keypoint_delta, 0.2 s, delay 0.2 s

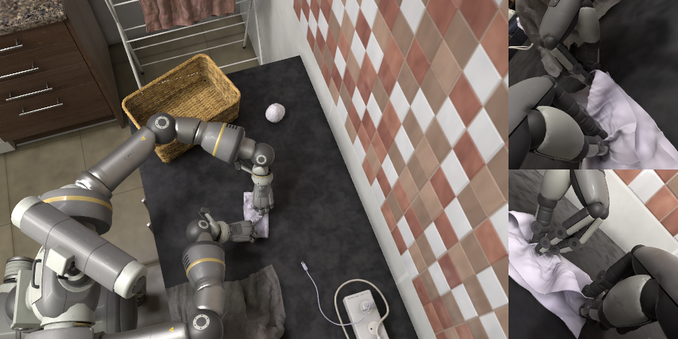R -45 1510 485, 33 94 6, 92 -34 18, 0, tips 13 40 104, 21 44 106, 3 36 104, -11 38 102, -23 40 92. L -19 1512 564, 0 100 -7, 2 7 100, 0, tips 11 -33 106, 16 -43 105, 4 -42 106, -11 -38 102, -23 -40 92. Camera 1529, -2 91 42, 100 2 0

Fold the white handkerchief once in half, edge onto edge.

R500503500t502516493i496488495m501497499r500500500l500501500 L500497500500500512499499488t502510499i502486501m499483500r499480502l498481500
